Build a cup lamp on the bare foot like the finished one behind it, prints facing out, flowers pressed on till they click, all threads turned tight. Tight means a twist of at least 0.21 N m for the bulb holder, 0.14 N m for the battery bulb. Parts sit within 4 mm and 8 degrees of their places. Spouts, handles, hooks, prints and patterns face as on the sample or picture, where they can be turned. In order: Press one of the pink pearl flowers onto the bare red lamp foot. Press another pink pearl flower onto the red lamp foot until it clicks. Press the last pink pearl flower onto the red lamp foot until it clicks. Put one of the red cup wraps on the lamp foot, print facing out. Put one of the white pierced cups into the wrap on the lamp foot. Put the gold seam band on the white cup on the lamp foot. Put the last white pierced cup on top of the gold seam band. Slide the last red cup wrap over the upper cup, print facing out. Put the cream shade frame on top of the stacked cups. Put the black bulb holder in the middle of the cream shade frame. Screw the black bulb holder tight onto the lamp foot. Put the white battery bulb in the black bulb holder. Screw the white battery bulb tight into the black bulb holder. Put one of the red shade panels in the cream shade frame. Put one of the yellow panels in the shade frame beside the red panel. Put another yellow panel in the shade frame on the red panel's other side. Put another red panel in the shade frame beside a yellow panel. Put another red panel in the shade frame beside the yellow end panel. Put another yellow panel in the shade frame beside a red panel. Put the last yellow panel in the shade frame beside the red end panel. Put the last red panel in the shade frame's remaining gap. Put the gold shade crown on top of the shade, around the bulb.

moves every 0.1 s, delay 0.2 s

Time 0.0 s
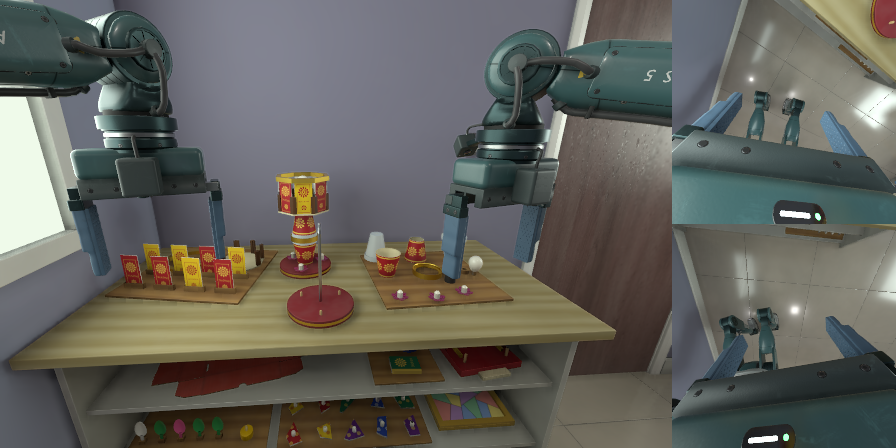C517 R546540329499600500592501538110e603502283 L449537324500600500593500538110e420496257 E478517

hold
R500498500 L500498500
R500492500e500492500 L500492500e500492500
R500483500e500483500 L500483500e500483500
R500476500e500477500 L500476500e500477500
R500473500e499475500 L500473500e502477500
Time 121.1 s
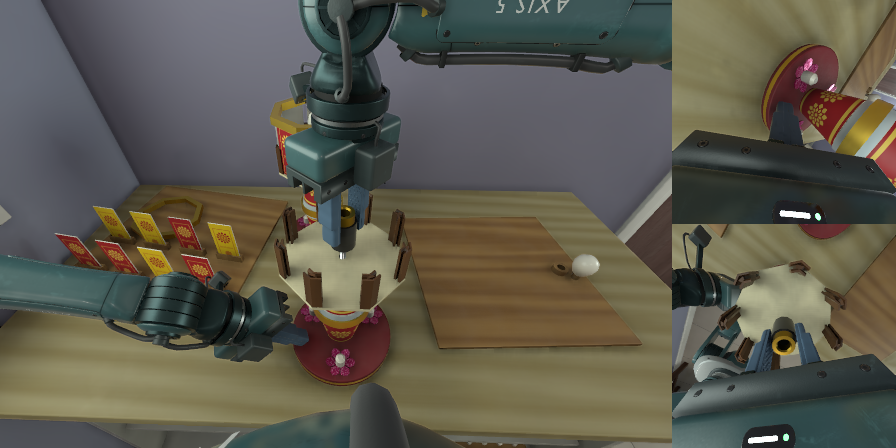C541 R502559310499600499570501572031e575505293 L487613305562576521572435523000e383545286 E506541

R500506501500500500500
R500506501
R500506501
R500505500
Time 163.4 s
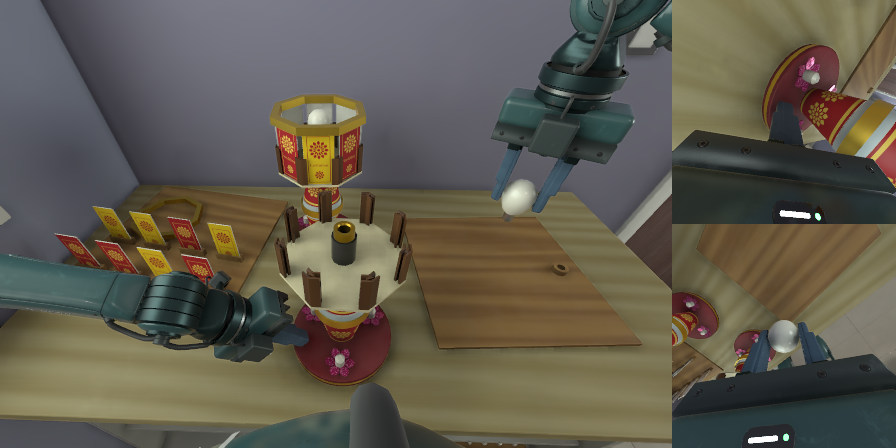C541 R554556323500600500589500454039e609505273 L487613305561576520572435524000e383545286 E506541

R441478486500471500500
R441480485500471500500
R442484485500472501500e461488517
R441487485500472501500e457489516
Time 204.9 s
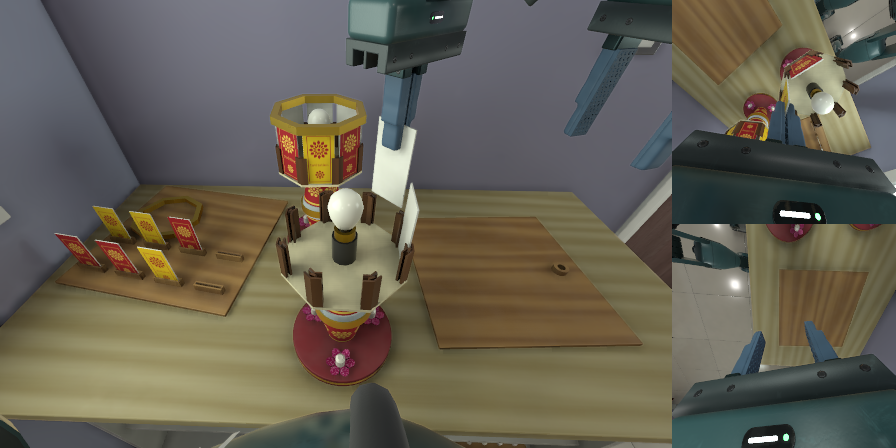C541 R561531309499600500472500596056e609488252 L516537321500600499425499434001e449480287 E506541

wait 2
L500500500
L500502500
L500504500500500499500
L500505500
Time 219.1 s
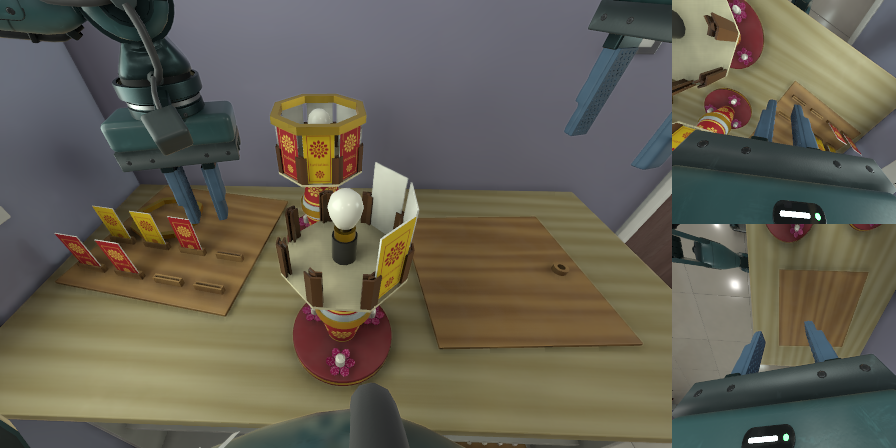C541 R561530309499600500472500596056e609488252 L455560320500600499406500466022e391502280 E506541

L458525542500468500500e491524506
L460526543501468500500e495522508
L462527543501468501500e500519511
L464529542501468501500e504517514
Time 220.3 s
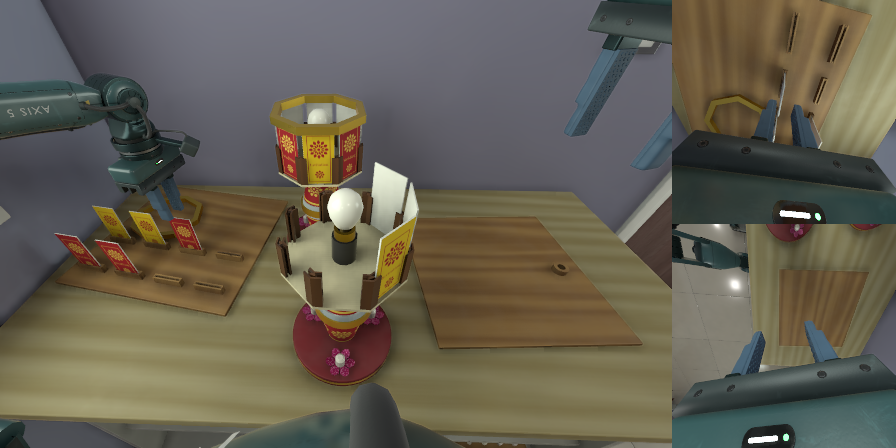C541 R561530309499600500472500596056e609488252 L420590357501600499476500403022e388523289 E506541

hold
hold
L502506501501498500500
L503512501501496501500
L502518501
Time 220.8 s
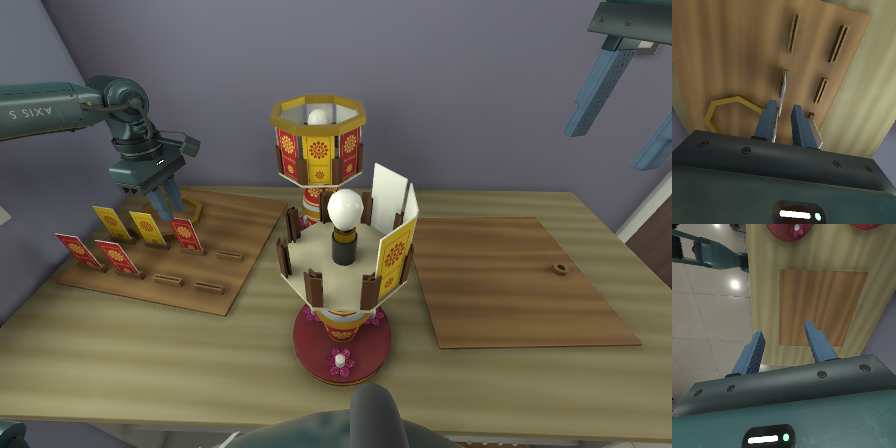C541 R561531309499600500472500596056e609488252 L420590357501600500477500403022e388524290 E506541

L501519500500499500500
L500518500
L499514500
L500508500
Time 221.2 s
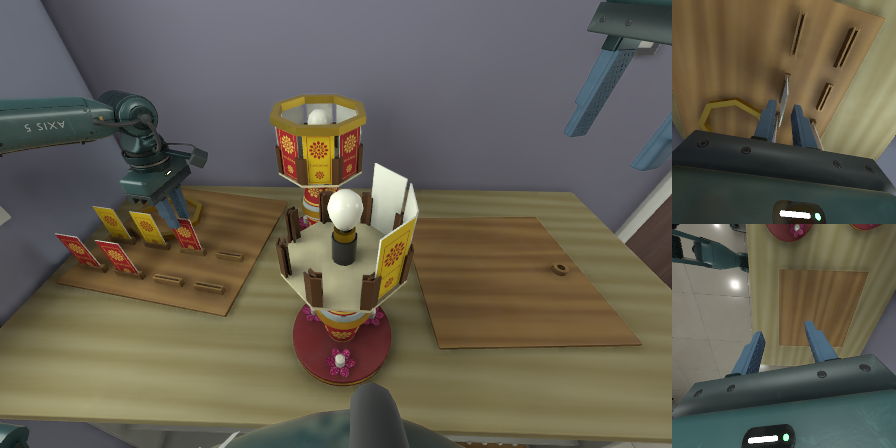C541 R561531309499600500472500596056e609488252 L420597357501600500480500402022e389526291 E506541

hold
hold
L500500500500500500478
hold
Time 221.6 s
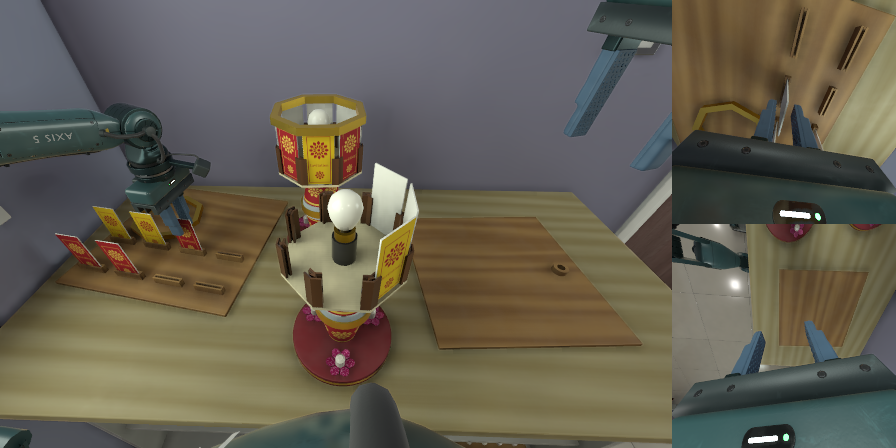C541 R561531309499600500472500596056e609488252 L420600357501600500480500402022e389527291 E506541

hold
hold
hold
hold
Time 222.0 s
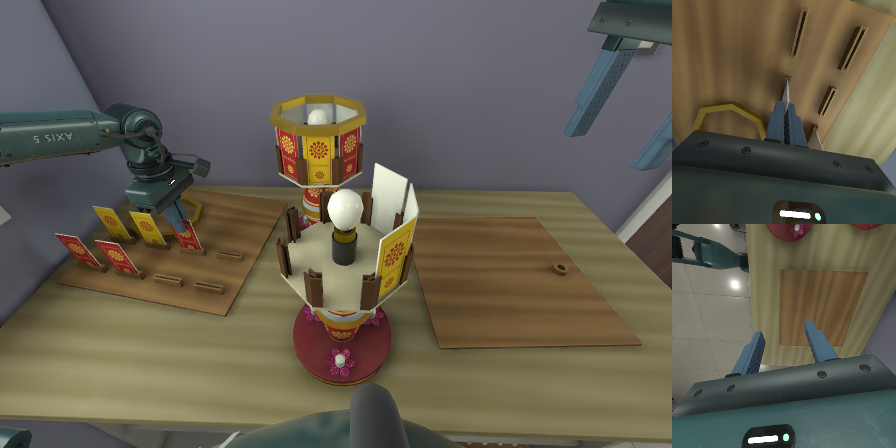C541 R561531309499600500472500596056e609488252 L420600357501600500480500402002e389527291 E506541

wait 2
L500492500
L500484500
L500479500
L500477500500501500500
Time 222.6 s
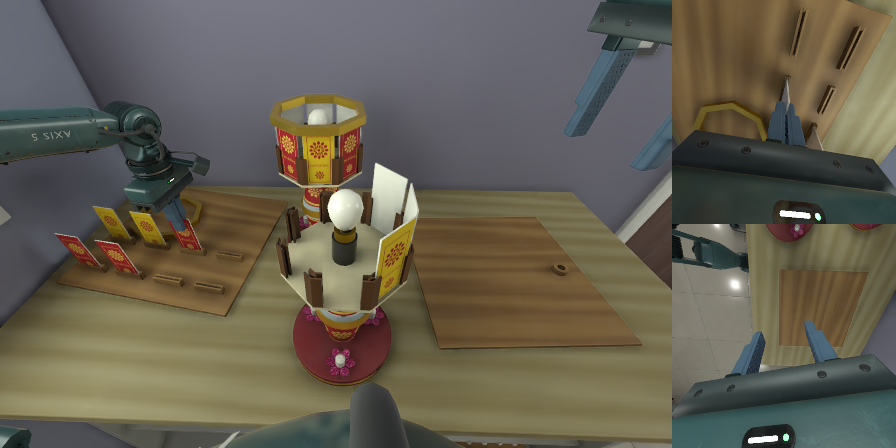C541 R561531309499600500472500596056e609488252 L420597357501600500480500402001e389526291 E506541

L503474499500505500500
L507471498500510500500
L513470495500520500500
L519470494500528500500
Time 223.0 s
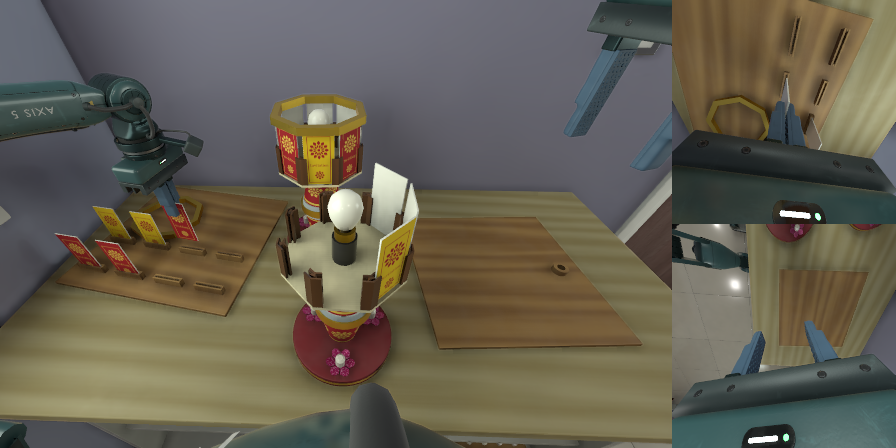C541 R561531309499600500472500596056e609488252 L421586357501600500473500404001e388523289 E506541

L524471492500534500500e507486502
L529471490500537500500
L531472488500537501500
L533473488500537501500
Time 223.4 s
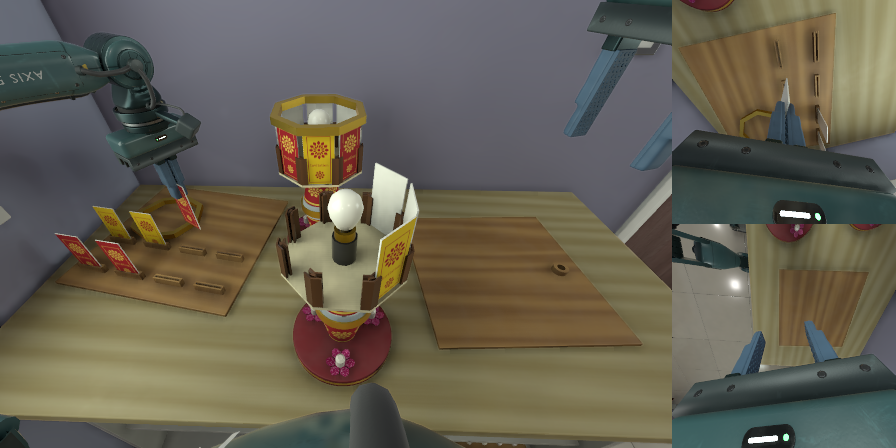C541 R561531309499600500472500596056e609488252 L433572353500600500428501431001e391517290 E506541

L534475488499538500500
L535476488499538500500
L535477488500538500500
L535477488500538500500e516488507
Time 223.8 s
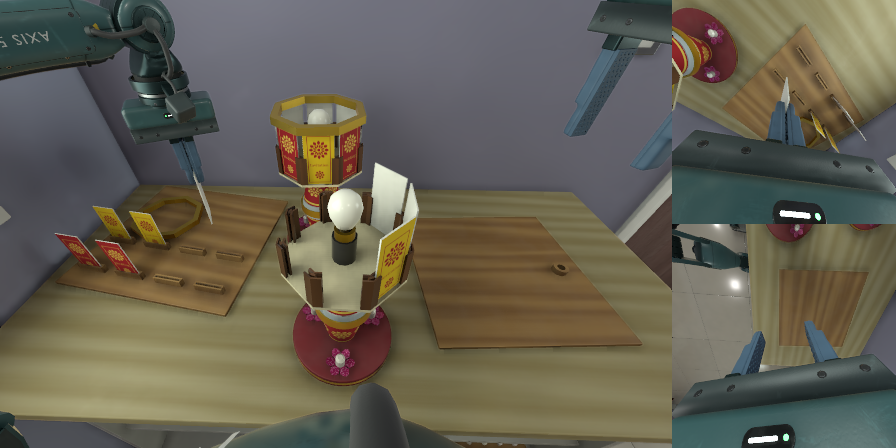C541 R561531309499600500472500596056e609488252 L445563348499600500404499472001e395513292 E506541

L536478487499538500500e518487507
L537479487499538500500e520488508
L537479487500538500500
L537479487500538499500
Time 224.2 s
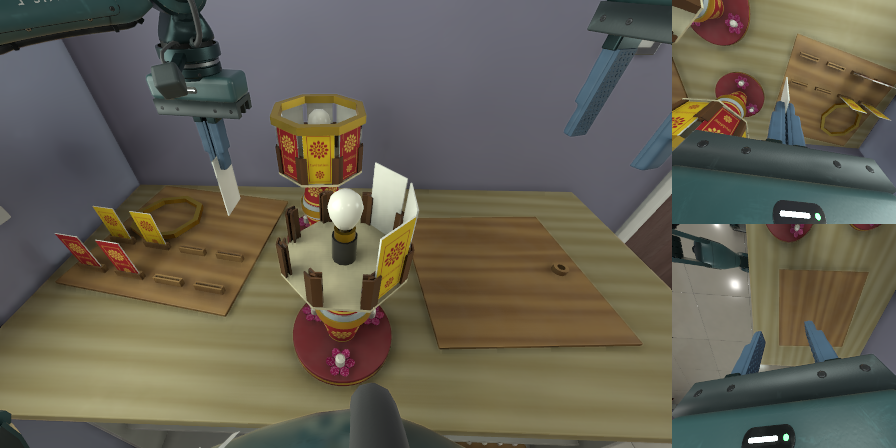C541 R561531309499600500472500596056e609488252 L460554343499600500404499526001e403508296 E506541

L537481487500537500500
L537482487500538500500
L538482487500538500500
L538482487499538500500
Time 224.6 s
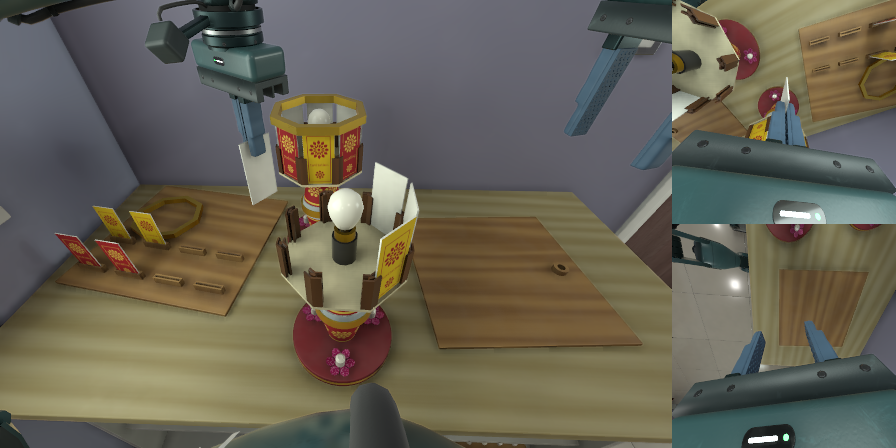C541 R561530309499600500472500596056e609488252 L475545338499600501431499573001e412505300 E506541

L538484487499537500500e530492507
L538485487500537500500e531492505
L536487487500533500500e529494504
L533490488500528500500
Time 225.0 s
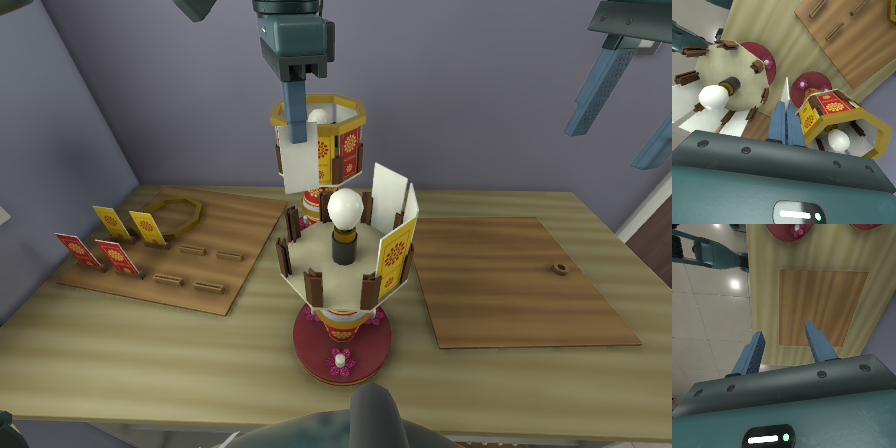C541 R561531309499600500472500596056e609488252 L491538332499600501480499598001e425502303 E506541

L527495491500517500500
L520500493500507500500
L510502497
L503501499
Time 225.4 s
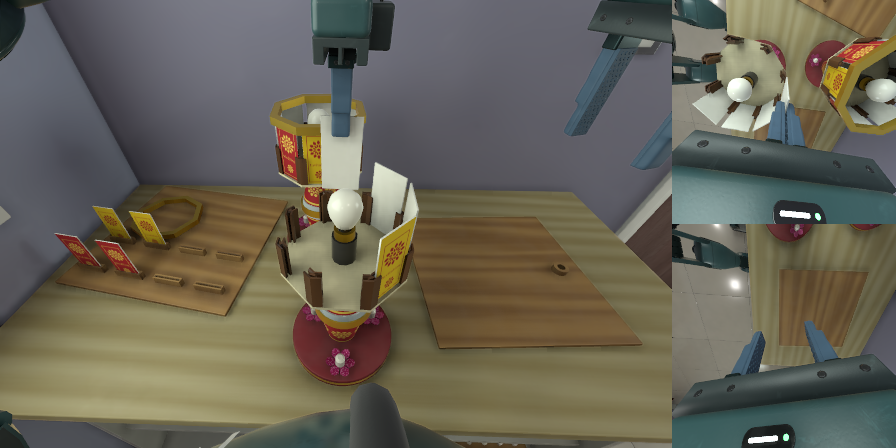C541 R561531309499600500472500596056e609488252 L503536328498600501507499600001e435500304 E506541

L500500500
hold
L500500500500500499500
L499500500
L498500500500500499500
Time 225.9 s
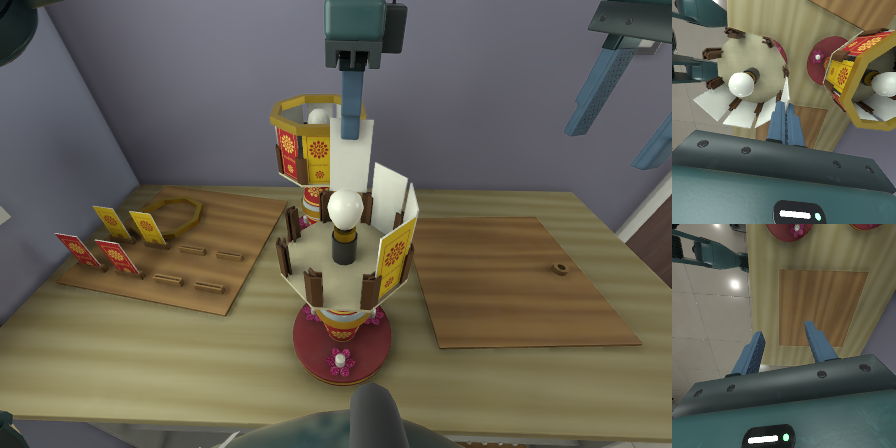C541 R561531309499600500472500596056e609488252 L504536328499600501507499600001e435501304 E506541

L499501499500500499500
L500503500
L500504500
L500504500
